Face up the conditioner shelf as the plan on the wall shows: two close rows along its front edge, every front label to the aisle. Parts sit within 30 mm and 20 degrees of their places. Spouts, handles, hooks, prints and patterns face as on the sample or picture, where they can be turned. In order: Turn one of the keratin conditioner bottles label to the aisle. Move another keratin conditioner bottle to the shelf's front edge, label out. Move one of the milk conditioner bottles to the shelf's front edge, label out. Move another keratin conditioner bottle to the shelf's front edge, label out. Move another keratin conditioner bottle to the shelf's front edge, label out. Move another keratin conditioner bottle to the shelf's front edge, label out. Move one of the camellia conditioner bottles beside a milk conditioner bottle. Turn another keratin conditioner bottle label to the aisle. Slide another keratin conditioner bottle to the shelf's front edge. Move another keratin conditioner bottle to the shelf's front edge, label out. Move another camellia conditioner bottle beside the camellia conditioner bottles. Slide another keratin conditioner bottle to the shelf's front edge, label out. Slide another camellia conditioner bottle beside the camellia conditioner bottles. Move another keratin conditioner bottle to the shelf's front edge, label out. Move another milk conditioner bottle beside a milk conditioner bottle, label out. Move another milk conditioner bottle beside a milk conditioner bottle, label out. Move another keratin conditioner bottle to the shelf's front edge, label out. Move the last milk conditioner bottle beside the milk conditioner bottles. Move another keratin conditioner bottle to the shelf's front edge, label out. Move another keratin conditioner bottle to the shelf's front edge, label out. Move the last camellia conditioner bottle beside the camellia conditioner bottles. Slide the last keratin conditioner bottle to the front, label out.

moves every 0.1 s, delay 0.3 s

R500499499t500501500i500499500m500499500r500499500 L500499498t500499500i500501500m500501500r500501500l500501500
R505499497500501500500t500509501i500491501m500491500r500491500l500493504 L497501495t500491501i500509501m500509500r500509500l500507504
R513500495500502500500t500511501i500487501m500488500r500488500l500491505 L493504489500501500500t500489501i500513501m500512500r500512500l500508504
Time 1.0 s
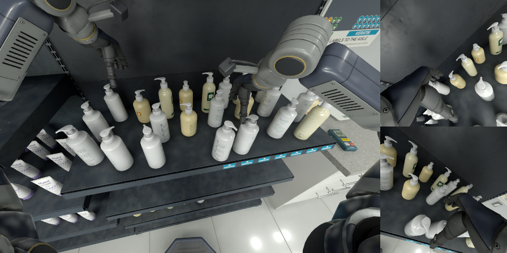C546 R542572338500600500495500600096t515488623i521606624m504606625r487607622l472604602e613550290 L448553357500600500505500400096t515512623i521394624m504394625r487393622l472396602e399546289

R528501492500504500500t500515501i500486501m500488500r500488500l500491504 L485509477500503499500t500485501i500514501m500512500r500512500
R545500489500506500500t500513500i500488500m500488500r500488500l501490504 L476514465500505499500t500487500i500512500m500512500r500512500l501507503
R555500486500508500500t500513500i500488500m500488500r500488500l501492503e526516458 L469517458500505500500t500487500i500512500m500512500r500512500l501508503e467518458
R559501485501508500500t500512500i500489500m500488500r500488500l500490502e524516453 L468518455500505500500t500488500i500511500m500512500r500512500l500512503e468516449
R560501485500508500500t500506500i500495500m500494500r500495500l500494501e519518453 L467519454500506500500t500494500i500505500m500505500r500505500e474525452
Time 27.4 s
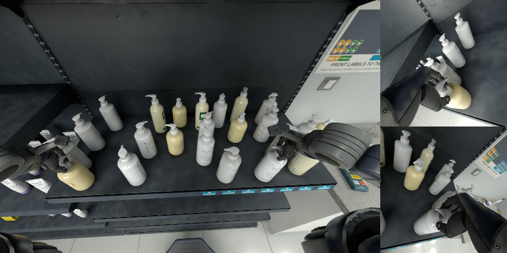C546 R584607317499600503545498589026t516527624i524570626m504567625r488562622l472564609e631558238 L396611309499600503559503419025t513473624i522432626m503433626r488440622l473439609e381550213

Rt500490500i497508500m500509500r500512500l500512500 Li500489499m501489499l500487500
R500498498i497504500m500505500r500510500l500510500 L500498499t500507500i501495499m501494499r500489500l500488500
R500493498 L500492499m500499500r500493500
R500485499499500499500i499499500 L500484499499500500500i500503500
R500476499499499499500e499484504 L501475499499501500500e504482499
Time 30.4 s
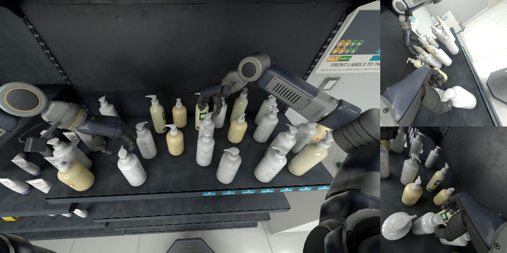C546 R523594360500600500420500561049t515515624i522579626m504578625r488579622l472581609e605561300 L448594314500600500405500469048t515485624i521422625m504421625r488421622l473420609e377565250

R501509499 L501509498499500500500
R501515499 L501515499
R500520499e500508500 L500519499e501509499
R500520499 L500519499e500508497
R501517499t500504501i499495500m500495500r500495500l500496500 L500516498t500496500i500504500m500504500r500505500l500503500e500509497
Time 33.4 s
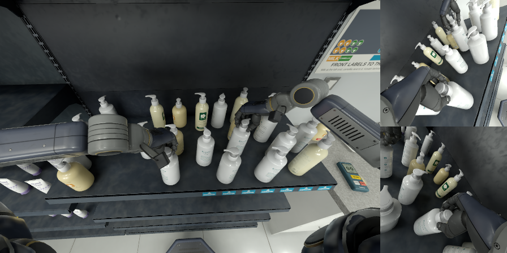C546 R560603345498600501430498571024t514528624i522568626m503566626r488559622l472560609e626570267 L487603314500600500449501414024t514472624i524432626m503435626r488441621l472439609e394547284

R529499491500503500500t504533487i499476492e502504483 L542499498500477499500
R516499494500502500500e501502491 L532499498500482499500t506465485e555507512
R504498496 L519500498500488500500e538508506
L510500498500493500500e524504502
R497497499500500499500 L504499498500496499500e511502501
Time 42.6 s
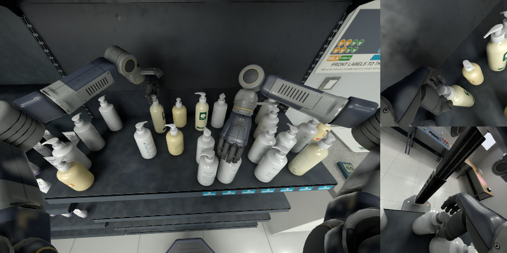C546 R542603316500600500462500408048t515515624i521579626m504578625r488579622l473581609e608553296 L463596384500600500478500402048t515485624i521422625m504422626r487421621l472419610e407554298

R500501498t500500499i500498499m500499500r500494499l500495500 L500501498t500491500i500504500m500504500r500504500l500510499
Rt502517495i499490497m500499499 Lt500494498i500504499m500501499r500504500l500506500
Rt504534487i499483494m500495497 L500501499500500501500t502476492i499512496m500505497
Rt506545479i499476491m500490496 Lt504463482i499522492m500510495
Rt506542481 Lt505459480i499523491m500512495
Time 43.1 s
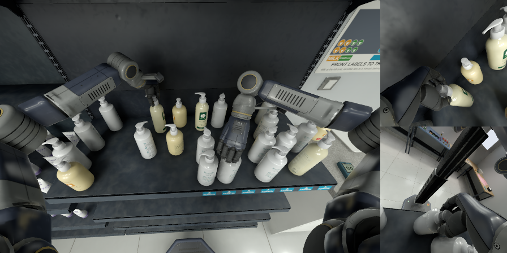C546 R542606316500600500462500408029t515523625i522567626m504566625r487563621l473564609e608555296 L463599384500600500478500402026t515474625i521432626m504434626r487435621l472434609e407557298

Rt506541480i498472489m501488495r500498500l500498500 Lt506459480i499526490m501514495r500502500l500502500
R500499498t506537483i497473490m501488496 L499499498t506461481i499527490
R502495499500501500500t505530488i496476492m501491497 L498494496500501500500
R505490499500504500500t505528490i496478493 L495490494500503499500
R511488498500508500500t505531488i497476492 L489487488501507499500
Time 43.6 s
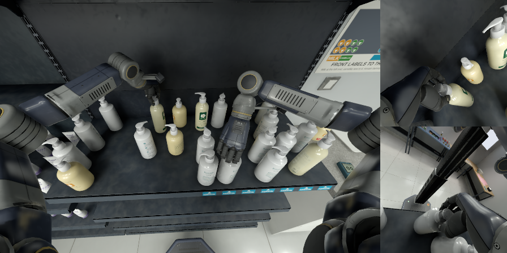C546 R542606316500600500462500408024t514528623i524568626m504566624r487562621l473564609e608556296 L463599384499600500478500402023t515471624i521431625m504434625r487438621l472436609e407557298

R518490497500513500500t505535485i499473490m501490496e515494483 L482488480502512499500e480501484
R527491497499519500500t505539482i499471489m501489496e522495473 L472491470502518499500
R533494496499523500500t505540480i499470488m501488495e524498467 L465493464501523499500
R531498497500522500500e521501468 L464496462500525500500
R525499499500519500500e516502473 L466497463500524500500
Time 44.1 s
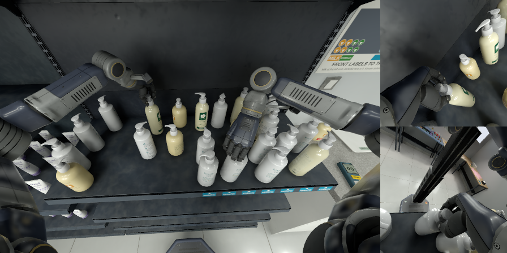C546 R548603316500600499448499415024t516528624i522569626m504566625r488561621l473563609e613554290 L457596377500600501464501407023t515471624i523431625m504434625r487439621l472437609e400557291

R517500500500513500500e509501483 L473498468500521499500
R511500500500507500500t509538481i492470487e505500490 L478498472500517499500
R505499500500504500500 L481498473499516500500
L483498470499516500500
L482498463500519500500
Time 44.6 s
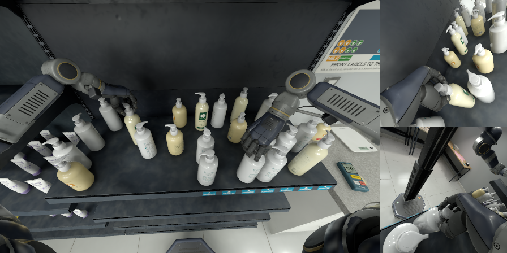C546 R562603316499600499422498437021t512530623i528568626m504565625r488561621l473563609e624554275 L439595360502600502429502430023t515471624i523431625m504434625r487439621l472437609e387566276

Rt498537482m502494497 L480497456500522500500e492508480
R500498497t494536482i504466487 L478498449499526500500e492506478
R500498497t491536482 L478498445499528500500e493506477
L479498445499528500500e494505477
Rt496535483i496466487 L481498449499526500500e494497479
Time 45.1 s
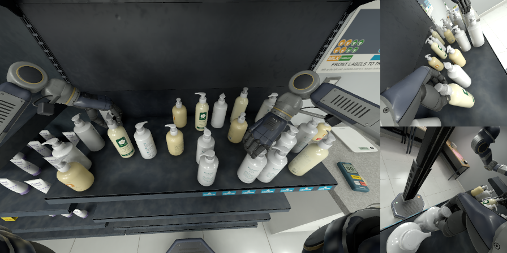C546 R563603316499600499421498439019t526531623i516571626m503560623r488561621l473563609e624554273 L428595340501600501408502460023t515471624i523431625m504434625r487439621l472437609e382571264

Rt505534484i493469487m501488495 L485498457499522500500t506461481m500515494e493486478
Rt510533485i494471488m501488495r501494498 L488499466499517500500e493478479
L492499476499512500500e496482488
Rt513533486i492473489 L496499485499507500500e498489493
Rm501490496r500499500 L499499493e499493497
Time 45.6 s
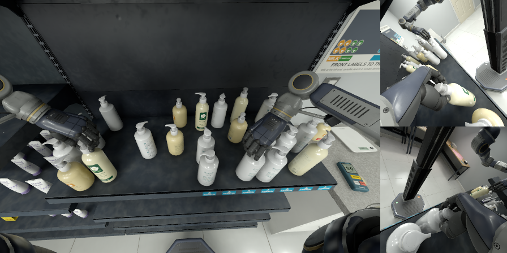C546 R563603316499600499421498439021t508531622i527567626m504566625r487561621l473563609e625555273 L418595314502600500400502506023t515471624i523431625m504434625r487439621l472437609e378571250

hold
Rt510535484i491472488r499502501
Rt511534485m500492497
Rr500499500
Rt511533485r501500500
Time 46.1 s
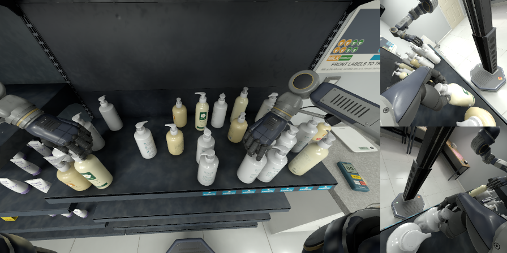C546 R563603316499600499421498439021t512529623i530566626m505564624r488557620l473563609e624554273 L416595309502600499401502515023t516471624i523431625m504434625r487439621l472437609e377566245

Rt511533486m500493498
Rm500494498r500501500
hold
Rm500496498r500499500
hold
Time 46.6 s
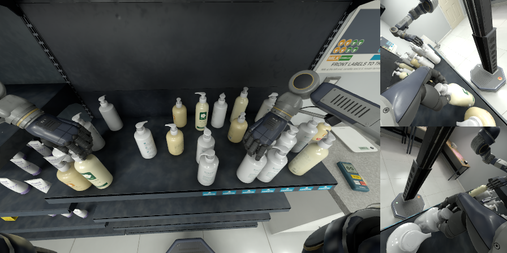C546 R563603316499600499421498439022t516528624i528568626m505563624r488558621l473563609e624554273 L416595309502600499401502515023t516471624i523431625m504434625r487439621l472437609e377565245

hold
Rt507533486r500501500 Li497528489m501515493
hold
hold
hold
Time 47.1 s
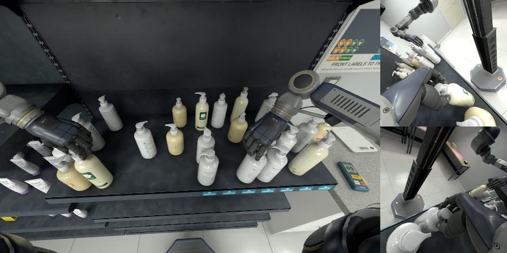C546 R563603316499600499421498439022t517528624i527568626m504562624r488557621l473563609e624554273 L416595309502600499401502515023t516471624i523431625m504434625r487439621l472437609e377565245

Rm501497499r500498500
hold
hold
Rr499503501 Lt502461481i501528490
hold
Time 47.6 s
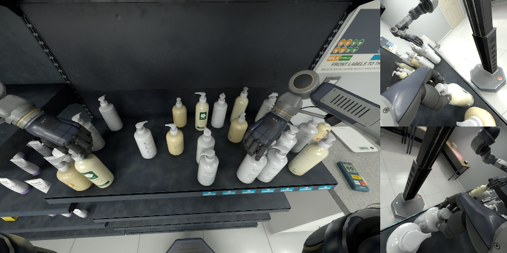C546 R563603316499600499421498439022t518528624i527568626m505562624r488557621l473563609e624554273 L416595309502600499401502515023t518471624i519431625m504435625r487439621l472437609e377565245

hold
hold
Rr500499499
R500500500 L500501498500503500500
R499504503499500499500 L498506499500507501500e501492508
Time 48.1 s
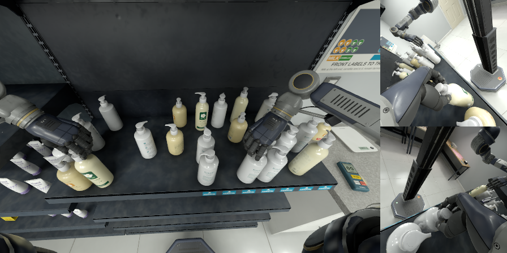C546 R563603316499600499421498439022t518528624i527568626m505562624r487560622l473563609e624554273 L416595309502600499401502515023t517471624i521431626m504435625r487439621l472437609e377565245

R499508504t504517495i494483495m500499500 L498509500499507501500t500479493i499515496m500507497e500488505
R500507501t499500500i500499500m500499500r500501501 L499507500t501500500i500501500m500501500
Rt500499500i501501500m500502500r500503501l500502500 L500502499t500501500i500499500m500499500r500498500l500498500
R501500498t499498500i502502500m500503500r500504501l500503500 L501501498t500502500i500497500m500497500r500497500l500497500
Rt500497500i501503500m500505500r500505500l500505500 Lt500502500i500496500m500496500r500495500l500495500
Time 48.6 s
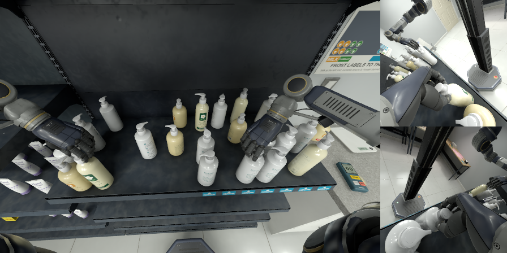C546 R562607318500600498421498439023t518527624i526568626m505562624r487558621l473563609e624555275 L415600310501600498403501523024t517472624i521431626m504435625r487439621l472437609e377564247

Rt499492499i499507499m500509500r500510500l500511500 Lt499508500i500492500m500491500r500489500l500489500
Rt498488500i497510499m500514501r500516500l500513500 L501499499t498513500i500491500m500490501r500485500l500487500
Rt498491500i496506499m499510501r500514500l500511500 Lt498511500i500495500m500492500l500487500
R500496499t498496501i495503500m499506501l500507500 L501495498t498505500
R500489498501500500500t499500500i496499500 L500490498501500500500t499500500
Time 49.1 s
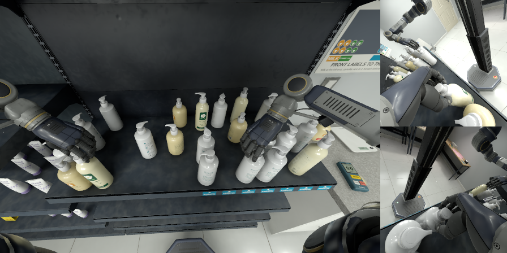C546 R562607318500600498421499439036t517521624i528574626m505570624r487567622l472571609e624556276 L415600310501600498403501523037t517478624i521425626m504428625r487431621l472429610e377564247

R501480498e499489500 L502482500m500499500
R501472499501501500500e500484497 L505475503501501501500l501500500
R504473501501505500500i499500500e500486496 L511475508501504501500t500499500
R508482502501510500500e503490490 L519481515501506501500
R513491505501517500500 L526490522500508500500
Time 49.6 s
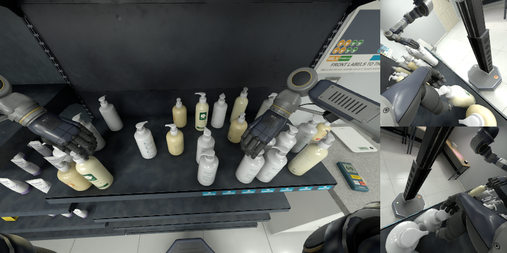C546 R562600318500600499421499439048t515515624i522578625m504578625r487579622l472581609e624554275 L416594310501600499403501523049t515486624i521421626m504422625r487421621l472419610e377562248

R518497508500524500500 L531501527500509500500e513496541
R521500509500529500500 L534510529500510500500e517499544
R522500509500531500500e508496471 L535515530501511500500e519503544
R522499509500532500500e507495472 L536514531501511500500e526504545
R522499509500532500500e505495473 L538508533501511500500e533500548
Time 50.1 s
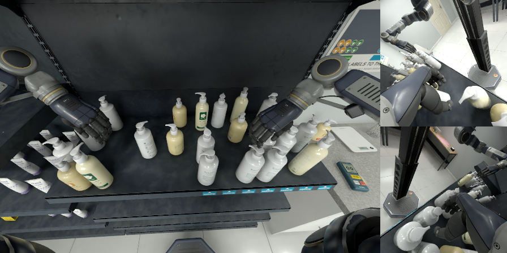C546 R569593322500600500406500467048t515515624i521578625m504578625r487579622l472581609e626549268 L428588322500600499407500536048t515485624i521421626m504422625r487421621l473419610e381556263

R522500509501532500500e503494474 L536503531500511500500e536497545
R522500510501532500500e502494474 L531500527501510500500
R522499510500532500500e500491478 L523499520501508500500
R522499509500532500500e500496481 L515499512501505500500
R520499509500532500500e500499483 L507499505
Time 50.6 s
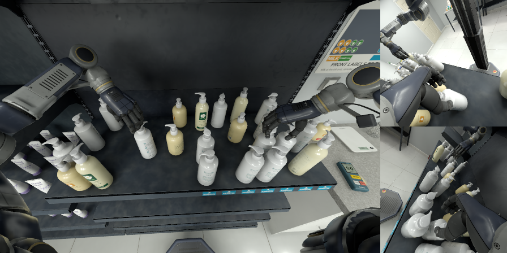C546 R581594327500600500404500528048t515515624i521578625m504578625r487579622l472581609e629546251 L448594340500600499417500555048t515485624i521421626m504422625r487421621l473419610e396557288

R520498509501532500500e500501485
R520498509501532499500e499498489 L498499499500500500500
R520499510500532500500e499497494
R521500510500532500500e499497497
R522499510500532500500e500501501
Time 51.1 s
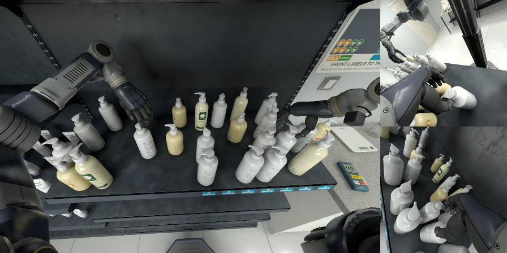C546 R593594334500600500438500579048t515515624i521578625m504578625r487579622l472581609e629544240 L454593345500600500420500560048t515485624i521421626m504422625r487421621l473419610e405555296

R521499510500532500500e500499504
R521499510500533500500e500498509
R521499509500533500500e501501512
R520499510500532500500e501502517
R520499510500532499500e501505522 L499500498
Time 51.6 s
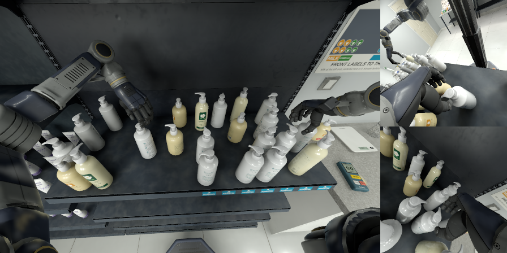C546 R606594340500600500495500600048t515515624i521578625m504578625r487579622l472581609e629543238 L454594346500600500420500561048t515485624i521421626m504422625r487421621l473419610e405555297

R521499510500533499500
R521499510500533500500e498499528
R522499510500532500500e498504530
R521500510500532500500
R521500509500533499500
